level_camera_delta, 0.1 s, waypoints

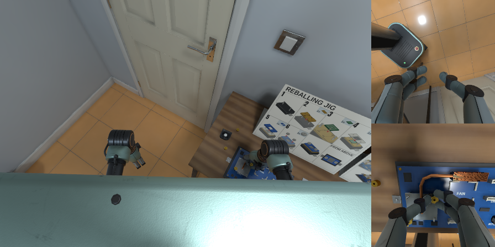R 313 826 185, -1 100 0, 88 1 -47, 4, tips 0 -11 145, 12 9 146, -12 10 146. L -225 790 200, -3 100 -3, -62 1 78, 24, tips 0 21 145, 12 -20 147, -12 -20 146. Base. Camera 872, 0 90 44, 100 0 0

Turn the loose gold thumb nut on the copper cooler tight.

R502500501500582500496t500508497i500494498m500495498 L500500500500500500501t500500500i500500500m500500500 B500500500
